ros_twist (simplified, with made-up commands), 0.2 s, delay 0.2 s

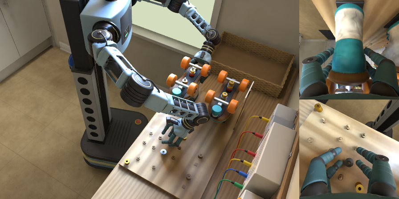R 387 -371 55, -53 -9 -84, -18 98 0, 33, tips 19 -25 131, 19 25 131, -19 25 131, -19 -25 131. L 466 -52 155, -28 -77 -57, 94 -34 0, 66, tips 19 41 131, 19 -41 131, -19 -42 131, -19 42 131. Base. Camera 418 -1084 1118, -11 65 -75, 98 19 2

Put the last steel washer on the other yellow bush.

right_twist: {linear: {x: -0.002, y: -0.001, z: -0.002}, angular: {x: 0.00, y: 0.00, z: 0.00}}
right_gripper: {position: 0.033}
right_thumb: {thumb_x: 0.000, thumb_y: 0.000, thumb_z: 0.000}
right_index: {index_x: 0.000, index_y: 0.000, index_z: 0.000}
right_middle: {middle_x: 0.000, middle_y: 0.000, middle_z: 0.000}
right_ring: {ring_x: 0.000, ring_y: 0.000, ring_z: 0.000}
left_twist: {linear: {x: 0.000, y: 0.000, z: 0.000}, angular: {x: 0.00, y: 0.00, z: 0.00}}
left_gripper: {position: 0.052}
left_thumb: {thumb_x: 0.000, thumb_y: 0.000, thumb_z: 0.000}
left_index: {index_x: 0.000, index_y: 0.000, index_z: 0.000}
left_middle: {middle_x: 0.000, middle_y: 0.000, middle_z: 0.000}
left_ring: {ring_x: 0.000, ring_y: 0.000, ring_z: 0.000}
cmd_vel: {linear: {x: 0.000, y: 0.000}, angular: {z: 0.00}}
